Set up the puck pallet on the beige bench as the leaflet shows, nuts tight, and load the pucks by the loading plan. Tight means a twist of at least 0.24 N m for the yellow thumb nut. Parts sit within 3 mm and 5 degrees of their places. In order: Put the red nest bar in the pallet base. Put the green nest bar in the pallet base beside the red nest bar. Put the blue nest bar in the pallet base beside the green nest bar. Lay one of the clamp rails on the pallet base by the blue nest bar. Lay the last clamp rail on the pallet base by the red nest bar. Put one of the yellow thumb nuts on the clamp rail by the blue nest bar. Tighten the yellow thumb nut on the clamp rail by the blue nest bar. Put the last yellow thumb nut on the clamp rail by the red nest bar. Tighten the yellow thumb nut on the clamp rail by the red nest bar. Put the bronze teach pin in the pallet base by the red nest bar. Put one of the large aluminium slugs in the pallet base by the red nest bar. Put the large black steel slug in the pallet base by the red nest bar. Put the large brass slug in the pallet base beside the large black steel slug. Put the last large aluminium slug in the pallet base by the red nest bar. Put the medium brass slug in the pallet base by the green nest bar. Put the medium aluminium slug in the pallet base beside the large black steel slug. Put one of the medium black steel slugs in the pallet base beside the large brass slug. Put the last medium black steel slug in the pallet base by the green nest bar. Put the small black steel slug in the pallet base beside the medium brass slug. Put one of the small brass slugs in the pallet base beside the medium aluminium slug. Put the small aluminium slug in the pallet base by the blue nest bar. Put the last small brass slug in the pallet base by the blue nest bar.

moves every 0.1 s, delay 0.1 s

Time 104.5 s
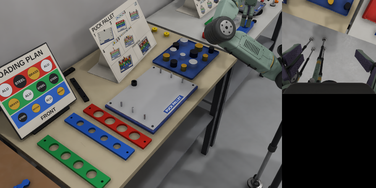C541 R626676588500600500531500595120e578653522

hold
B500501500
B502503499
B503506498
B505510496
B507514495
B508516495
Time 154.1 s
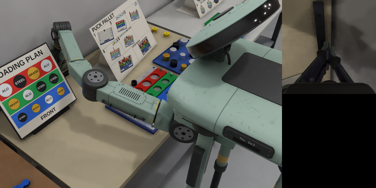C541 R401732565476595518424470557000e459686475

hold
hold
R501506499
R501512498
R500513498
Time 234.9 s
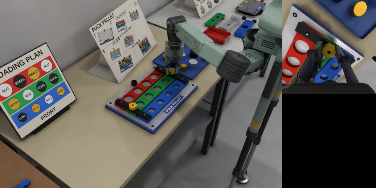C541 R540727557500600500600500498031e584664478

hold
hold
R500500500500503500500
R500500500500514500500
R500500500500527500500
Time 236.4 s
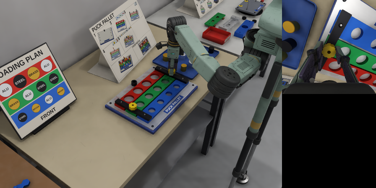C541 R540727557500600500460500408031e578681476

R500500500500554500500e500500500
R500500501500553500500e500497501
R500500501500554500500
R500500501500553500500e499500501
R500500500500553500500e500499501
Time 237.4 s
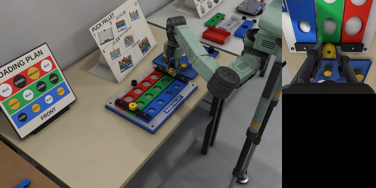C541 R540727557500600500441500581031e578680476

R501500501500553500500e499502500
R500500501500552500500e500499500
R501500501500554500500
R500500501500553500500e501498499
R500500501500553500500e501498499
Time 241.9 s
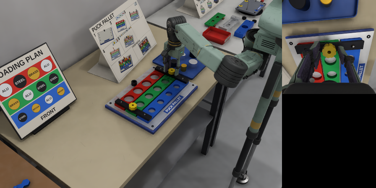C541 R540727557500600500586500449045e583669477

R500500500500465499500
R500500500500479500500
hold
hold
hold
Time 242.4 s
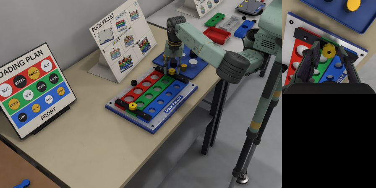C541 R540727557500600500598500480045e584665478

R500500500500500500476
hold
hold
hold
hold
hold
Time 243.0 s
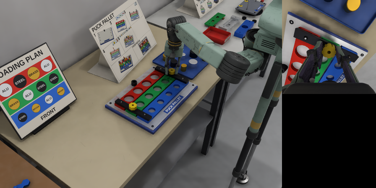C541 R540727557500600500598500481031e584665478

hold
hold
R500500500500508500500
R500500500500521500500
R500500500500535500500
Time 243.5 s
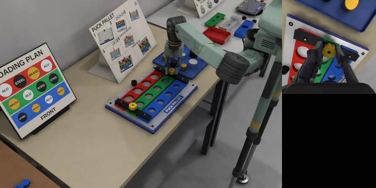C541 R540727557500600500594500467031e583667477

R500500500500547500500e491523497
R500500500500553500500
R500500500500555500500
R500500500500556500500
R500500500500556500500
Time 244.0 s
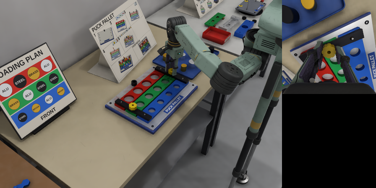C541 R540727557500600500527500404031e579678476

R500500500500556500500e497506501
R500500500500557500500
R500500500500556500500e500498501
R500500501500556500500e500497501
R500500501500556500500e500498501
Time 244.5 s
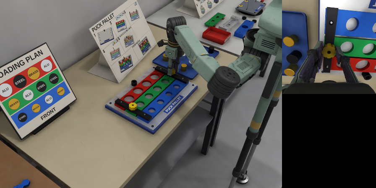C541 R540727557500600500431500428031e579680476

R500500501500557500500e500498501
R500500501500555500500
R500500501500556500500e500498500
R500500501500556500500
R500500501500556500500e501496500
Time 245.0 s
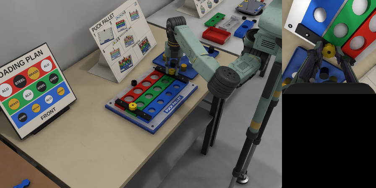C541 R540728557500600500403500524031e578681476

R500500501500556500500e501497500
R501500501500555500500e500499500
R501500501500555500500e500499500
R501500501500555500500
R501500501500556500500e500500500
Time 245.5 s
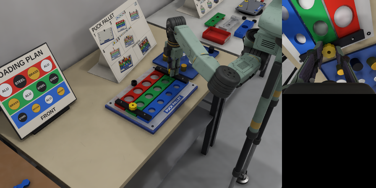C541 R540728557500600500471500596031e578682476

R501500501500556500500e501497500
R501500501500555500500e500500500
R501500500500555500500e500500500
R501500500500552500500
R501500500500543500500
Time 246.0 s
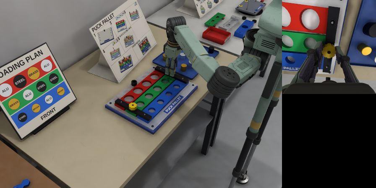C541 R540728557500600500572500570031e578682476

R501500500500529500500
R501500500500513500500
hold
hold
R501500500500500500514
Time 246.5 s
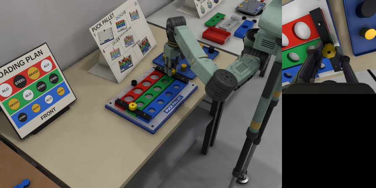C541 R540728557500600500583500555031e577685476

hold
hold
hold
hold
hold
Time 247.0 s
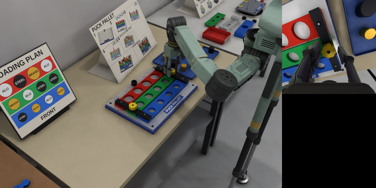C541 R540728557500600500583500555045e577685476

R500500500500497500500
R500500500500486500500e503491500
R500500500500472500500
R500499500500459500500
R500500500500449500500
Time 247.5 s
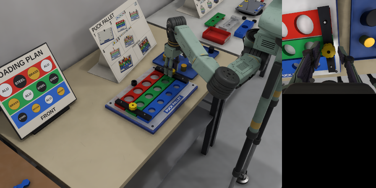C541 R540728557500600500556500583045e578680476

R500500500500445500500
R500500500501445500500
R499500500501446500500e510476502
R500499500500446500500e508479503
R500499500500444500500e502494501
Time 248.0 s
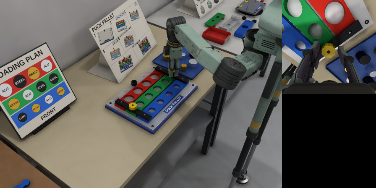C541 R540727557500600500448500586045e583669477

R500500500500444500500e501500499
R500500499500445500500e500502499
R500500500500444500500e501499500
R500500500500445500500e499501500
R500500500500444500500e500499500
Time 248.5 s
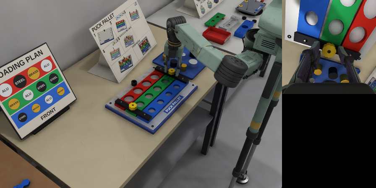C541 R540727557500600500400500499045e583669477

R500500500500444500500e499502500
R500500500500445500500e501499500
R500500500500444500500e500502499
R500500500500444500500
R500500500500444500500e500499500
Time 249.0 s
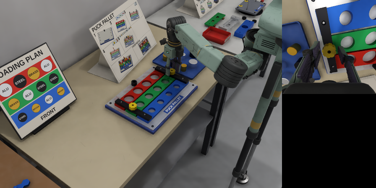C541 R540728557500600500442500418045e583668477

R500500500500446500500e500499501
R500500500500444500500e499504499
R500500500500443500500e499502500
R500500500500443500500e498504500
R500500500500444500500
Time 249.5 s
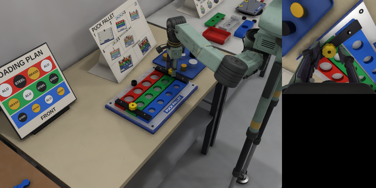C541 R540728557500600500541500409045e583669477

R500500500500445500500e500499501
R500500500500446500500e500499500
R500500500500454500500e499502500
R500500500500465500500e498505499
R500500500500480500500
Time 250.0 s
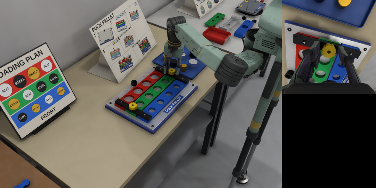C541 R540728557500600500597500474045e583669477

R500500500500493500500
hold
hold
R500500500500500500476
hold
hold
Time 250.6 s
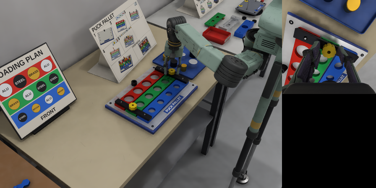C541 R540728557500600500598500481039e583669477

hold
hold
hold
hold
hold
